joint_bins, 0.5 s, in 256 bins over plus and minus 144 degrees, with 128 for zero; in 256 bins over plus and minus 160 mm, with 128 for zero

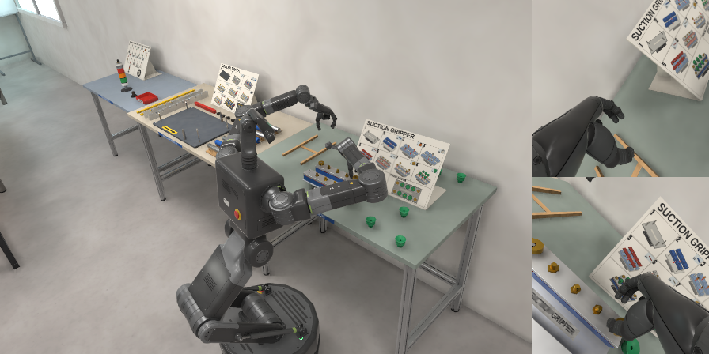R joints 109 33 -97 104 69 -66 58, 533 -53 954, 0 0 -100, 94 34 0, 37, tips 18 21 125, 24 73 125, 6 73 125, -10 40 66, -21 39 60. L joints 108 48 -84 80 87 -70 14, 617 265 1043, 0 0 -100, -94 33 0, 53, tips 15 -13 124, 23 -81 125, 7 -81 125, -10 -40 66, -21 -39 59. Torso joints 224. Base. Camera -577 -1288 2066, 39 74 -55, 85 -52 -11

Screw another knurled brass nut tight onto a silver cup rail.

128 128 128 126 129 129 126 84 125 128 127 128 128 128 128 128 128 128 128 128 128 128 128 128 128 128 128 128 128 128 142 128 128 128 128 128 128 128 128 128 128 128 128 128 128 128 128 128 128 128
